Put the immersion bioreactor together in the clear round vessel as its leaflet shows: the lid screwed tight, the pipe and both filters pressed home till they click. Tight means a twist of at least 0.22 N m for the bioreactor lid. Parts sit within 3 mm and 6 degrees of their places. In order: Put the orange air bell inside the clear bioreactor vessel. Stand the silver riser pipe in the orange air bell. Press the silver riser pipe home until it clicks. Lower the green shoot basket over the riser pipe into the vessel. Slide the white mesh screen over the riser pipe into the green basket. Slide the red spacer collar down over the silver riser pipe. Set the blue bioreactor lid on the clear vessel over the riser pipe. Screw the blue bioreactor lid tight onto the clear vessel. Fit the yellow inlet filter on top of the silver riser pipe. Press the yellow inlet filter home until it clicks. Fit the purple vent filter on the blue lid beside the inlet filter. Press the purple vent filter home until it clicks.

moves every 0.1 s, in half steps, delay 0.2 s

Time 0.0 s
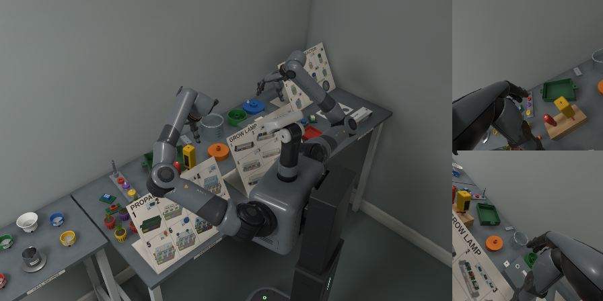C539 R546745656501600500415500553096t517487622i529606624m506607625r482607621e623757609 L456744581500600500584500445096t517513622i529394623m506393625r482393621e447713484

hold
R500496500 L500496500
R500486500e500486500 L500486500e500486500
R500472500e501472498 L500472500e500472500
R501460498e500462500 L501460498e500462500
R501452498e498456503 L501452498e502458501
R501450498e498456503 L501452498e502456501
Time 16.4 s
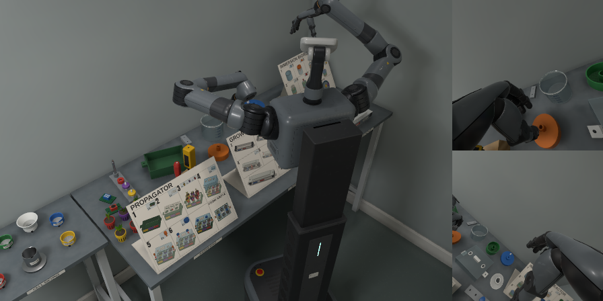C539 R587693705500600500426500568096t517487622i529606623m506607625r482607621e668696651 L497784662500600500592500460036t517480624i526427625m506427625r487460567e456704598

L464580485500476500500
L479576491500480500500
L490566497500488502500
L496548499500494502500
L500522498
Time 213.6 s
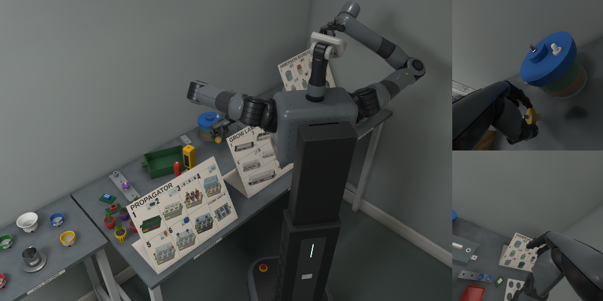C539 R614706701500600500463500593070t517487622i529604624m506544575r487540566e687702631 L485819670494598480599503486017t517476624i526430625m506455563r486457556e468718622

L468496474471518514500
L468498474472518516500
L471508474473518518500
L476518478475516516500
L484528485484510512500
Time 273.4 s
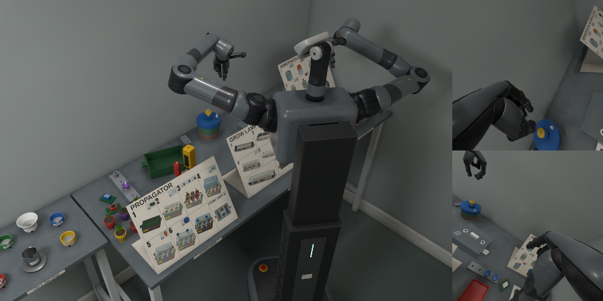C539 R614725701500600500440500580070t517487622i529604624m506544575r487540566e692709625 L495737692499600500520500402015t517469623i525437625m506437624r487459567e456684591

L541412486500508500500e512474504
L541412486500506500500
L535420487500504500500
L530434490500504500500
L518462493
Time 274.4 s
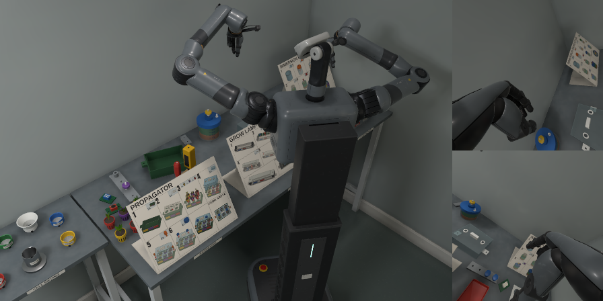C539 R614725701500600500440500580070t517487622i529604624m506544575r487540566e692709626 L509705687499600500512500401015t517469623i525437625m506437624r487459567e460676593

B500500502
B500500507
B500500513
R498498499 B500500519
R498498499 B500500524
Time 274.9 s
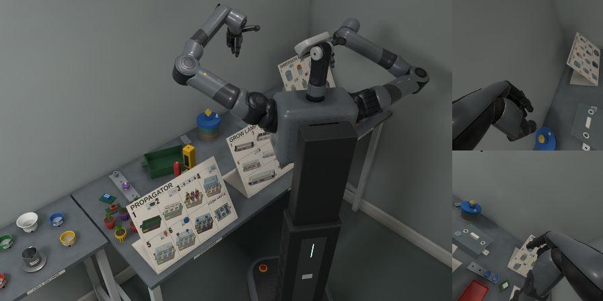C539 R613725701500600500439500579070t517487622i529604624m506544575r487540566e691709626 L508705687499600500514500401015t517469623i525437625m506437624r487459567e459676593

L497500497 B500500529
R497500500 B500500534
B500500539
B500500544
B500500549
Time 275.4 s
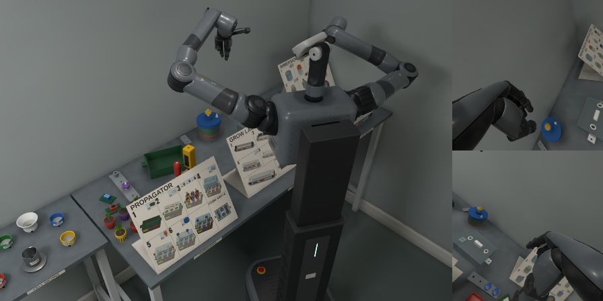C539 R597725704500600500431500572070t517487622i529604624m506544575r487540566e684709637 L495705678499600500524500403015t517469623i525437625m506437624r487459567e457676581

L497500497 B500500553
B500500557
B500500561
R499500498 B500500565
B500500569
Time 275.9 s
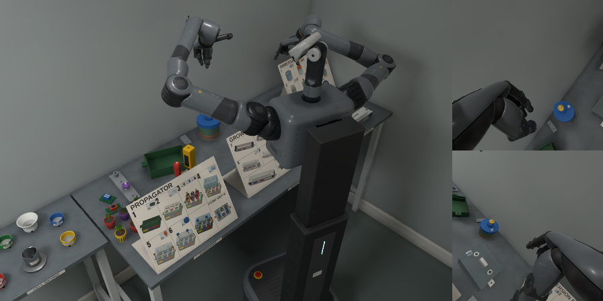C539 R567725705500600500418500557070t517487622i529604624m506544575r487540566e667709656 L472706659499600500543500410015t517469623i525437625m506437624r487459567e454676556

B500500572
R499498498 B500500574
L499500498 B500500578
B500500581
B500500582
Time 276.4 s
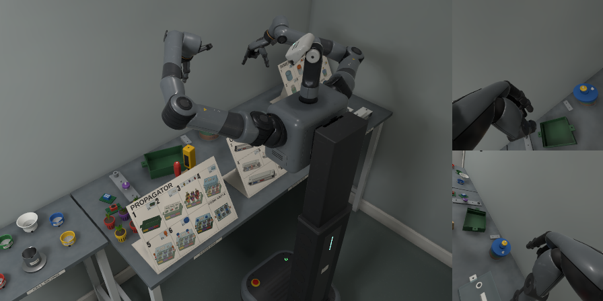C539 R528725696500600500405500533070t517487622i529604624m506544575r487540566e638709676 L449706627499600500566500425015t517469623i525437625m506437624r487459567e459676524

B500500583
B500500584
L502498498 B500500586
B500500586
B500500586
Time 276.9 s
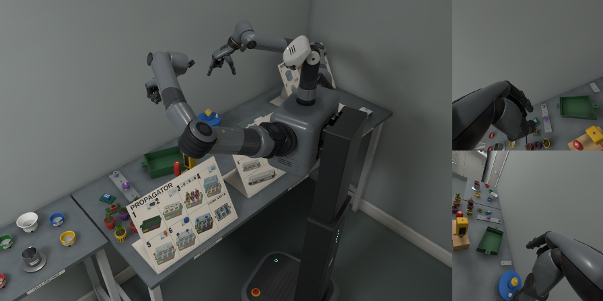C539 R487725674500600500400500502070t517487622i529604624m506544575r487540566e599709688 L434706583500600500586500449015t517469623i525437625m506437624r487459567e475676489

B500500585
B500500585
B500500584
B500500582
B500500579
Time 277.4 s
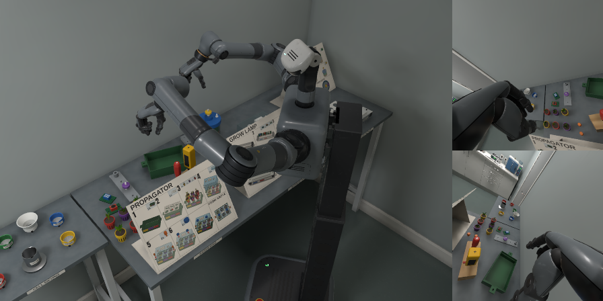C539 R455725638500600500405500469070t517487622i529604624m506544575r487540566e556709688 L434705535500600499598500479015t517469623i525437625m506437624r487459567e503676459

B500500578
B500500575
B500500572
L500500500 B500500568
B500500565
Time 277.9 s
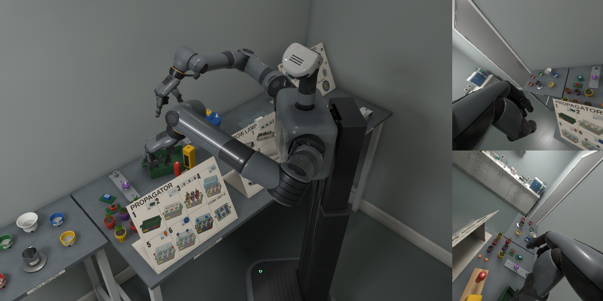C539 R437725598500600500418500443070t517487622i529604624m506544575r487540566e518709675 L447705493500600499600500509015t517469623i525437625m506437624r487459567e536676441

L500500503 B500500562
B500500557
B500500552
B500500547
B500500543
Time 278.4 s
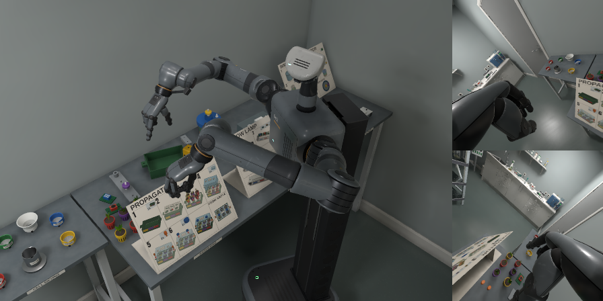C539 R431725564500600500434500425070t517487622i529604624m506544575r487540566e492709657 L466706464500600499595500532015t517469623i525437625m506437624r487459567e565676434

R500500503 L500498503 B500500538
B500500533
B500500527
L498500501 B500500522
R499500503 B500500516
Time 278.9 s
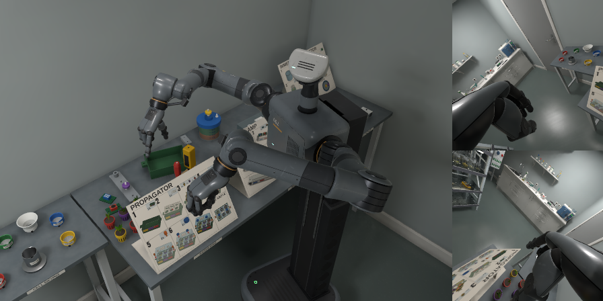C539 R432725542500600500446500416070t517487622i529604624m506544575r487540566e477709642 L481705448500600499589500546015t517469623i525437625m506437624r487459567e585676434

R500500504 L499500503 B500500510
L499500503 B500500505
hold
hold
hold
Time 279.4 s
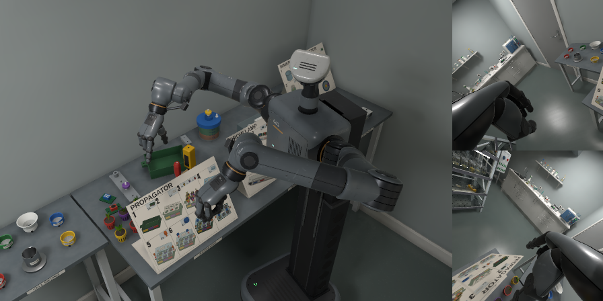C539 R433725536500600500450500414070t517487622i529604624m506544575r487540566e473709636 L486706444500600499587500550015t517469623i525437625m506437624r487459567e592676434

hold
hold
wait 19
Rm500500508
Ri500502499m500507527
Rm500533545
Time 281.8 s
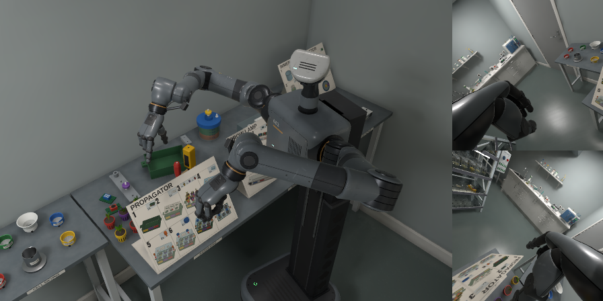C539 R433725536500600500449500414070t517487622i529604624m506544575r487540566e473709636 L486705444500600499587500550015t517469623i525437625m506437624r487459567e592676434

Rm500557541
Rm500549524
Rm500533505
Rm500516499
hold
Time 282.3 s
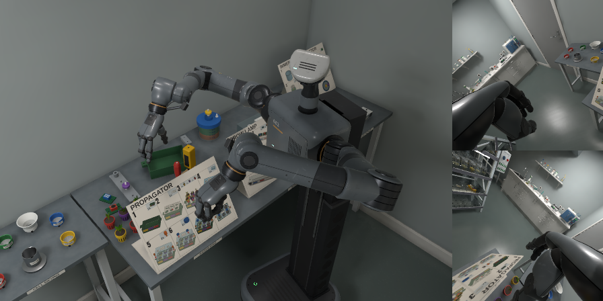C539 R433725536500600500449500414093t517487622i529602625m506591625r487540566e473709636 L486705444500600499587500550015t517469623i525437625m506437624r487459567e592676434

hold
R485520518500502500500t500512502i500497500m500493500
R469542534500504500500t500518502i499492500m500487500
R458556547500504500500t500518501i499490499m500487500
R451564556500506500500t500513500m500488500
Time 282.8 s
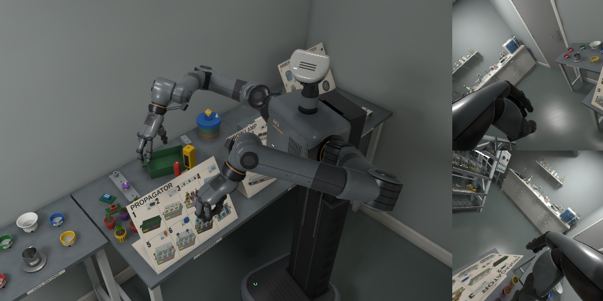C539 R432727537500600500449500414096t517489622i529601625m506606624r487540566e474709638 L486706444500600499587500550015t517469623i525437625m506437624r487459567e592676434

R449570559500506500500t500512500i499494499m500488500
R446574559500506500500t500509500i499491500m500488500
R446574559500506500500t500505500i500498500m500500501
R447574560501506502500t500507500i500498500m500501500r500500499
R445574561501508502500t500501500i500498500m500498500r500500501
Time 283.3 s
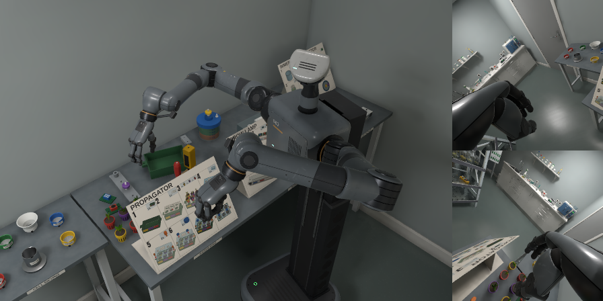C539 R419745552500600500445500417058t517512623i527587625m506585624r487540566e481711646 L486705444500600499587500550015t517469623i525437625m506437624r487459567e592676434

R445574561500508500500i500495500
R447576560500506500500i500495500m500495500r500500501e504520502
R446574559500506500500i500495500m500495500e498522497
R447574560501506502500t500503500i500499500m500499500r500500499
R447574560501506502500t500500501i500498500m500498500
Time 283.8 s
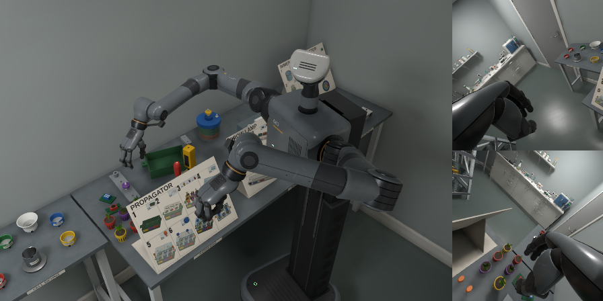C539 R404765568500600500440500420050t517515623i527582625m506582625r487540567e483716648 L486705444500600499587500550015t517469623i525437625m506437624r487459567e592676434

R447574560500508500500t500502500m500499500
R446574559500508500500t500499500
R448576558501506502500
R450578554501506502500
R462580542500506500500t500499500
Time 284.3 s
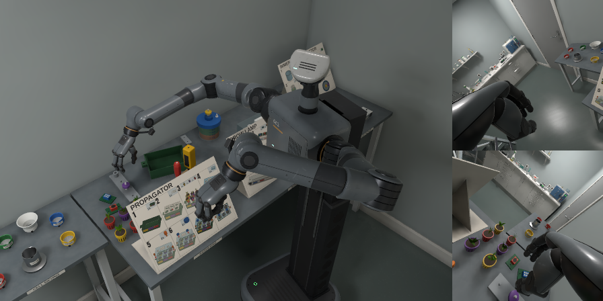C539 R388786585501600499435500424046t517517624i526579625m506579625r487540566e481726644 L486705444500600499587500550015t517469623i525437625m506437624r487459567e592676434

R475582528500506500500
R487574514
R496560505
R498536501
R500512500503502501500
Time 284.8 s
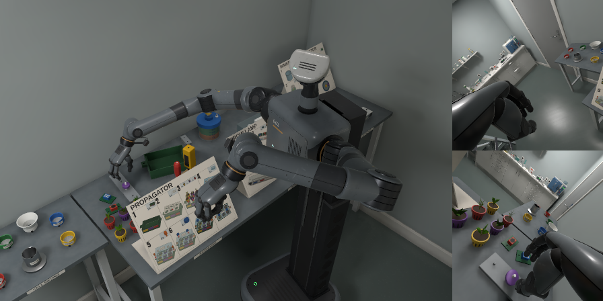C539 R379808595501600499431500428047t517515624i526579625m506579625r487540566e477738634 L485706444500600499587500550015t517469623i525437625m506437624r487459567e592676434

hold
hold
hold
hold
R498518501
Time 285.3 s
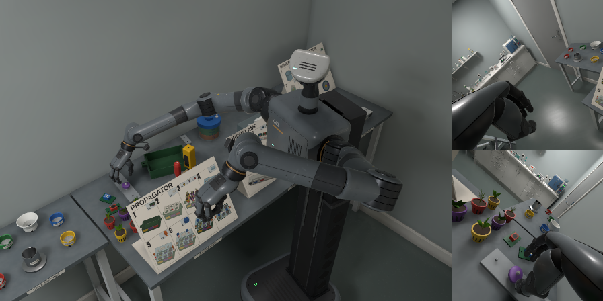C539 R379812596500600500430500428047t517515624i526579625m506579625r487540566e477740632 L486705444500600499587500550015t517469623i525437625m506437624r487459567e592676434

R498538501
R497546499
R496542500
R498536501
R500526500
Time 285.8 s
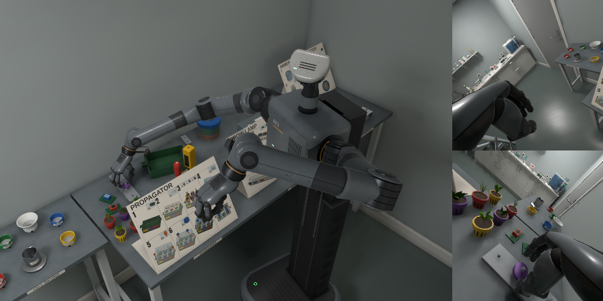C539 R378820596500600500430500428047t517515624i526579625m506579625r487540566e476743628 L486705444500600499587500550015t517469623i525437625m506437624r487459567e592676434

R500512500
R500504500
hold
hold
Rt500503500i500497500m500497500
Rt500505500i500495500m500495500
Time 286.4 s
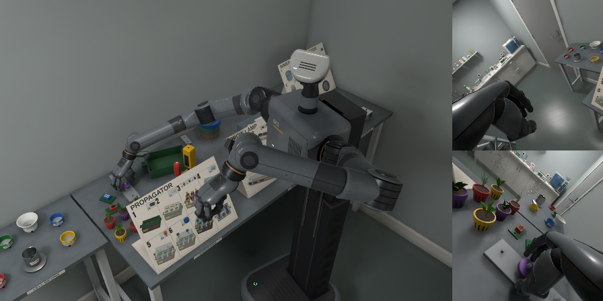C539 R378825596500600500430500428047t517515624i526579625m506579625r487540566e475745624 L486705444500600499587500550015t517469623i525437625m506437624r487459567e592676434

Rm500495500
Rt500504500i500495500m500495500
Rt500504500i500495500m500495500
Rt500504500i500495500m500495500
Rt500504500i500495500m500495500
Rt500499500i500499500m500495500
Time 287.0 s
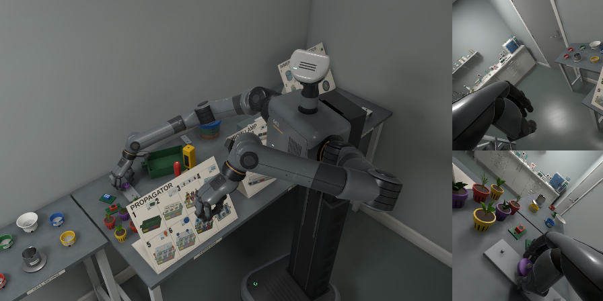C539 R378825596500600500430500428035t517521624i526572625m506572625r487540566e475745624 L486705444500600499587500550015t517469623i525437625m506437624r487459567e592676434

Rt500499500m500498500
Rt500508499i500496499m500498499
Rt501516497i499493499m500496498r500500497
Rt501513498i500495499m500497499
Rt501512497i500494498m500495498r500500497
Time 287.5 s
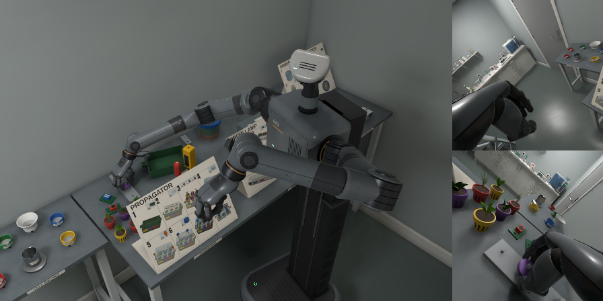C539 R378825596500600500430500428031t517521624i526570625m506568625r487540566e475745624 L486705444500600499587500550015t517469623i525437625m506437624r487459567e592676434

R500492500t501512497i499493498m500494498r500500497
R500484500t501513497r500500497
R501470502500506500500
R500456500498512501500r500500497e509476541
R501442502498516501500t502514497i499492499m500494498
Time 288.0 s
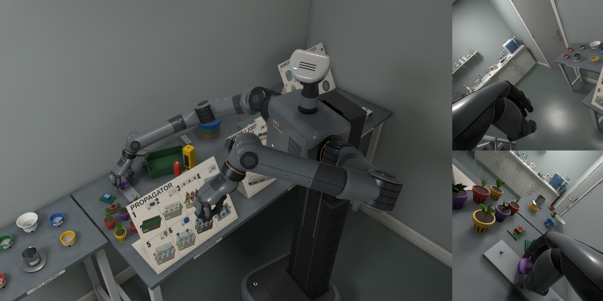C539 R378823596500600500430500428029t517524623i526569624m506568624r487540562e475745625 L486706444500600499587500550015t517469623i525437625m506437624r487459567e592676434

R502430499500520500500t502516496i499491498m500493497r500501497
R509420492500526500500t502517496m500492497
R515412482500528500500
R530416469499530498500i499491498r500501499
R545424454499532498500t502518496
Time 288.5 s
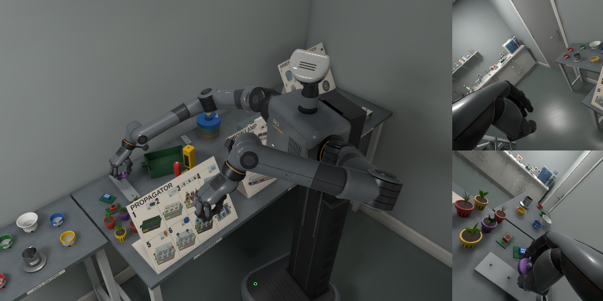C539 R379807595500600500419500441028t517524623i526569625m506568624r487541558e479736638 L486705444500600499587500550015t517469623i525437625m506437624r487459567e592676434

R555438443498532501500
R560446436498532501500
R563452434499530498500
R563454434499530498500
R562454432499532498500
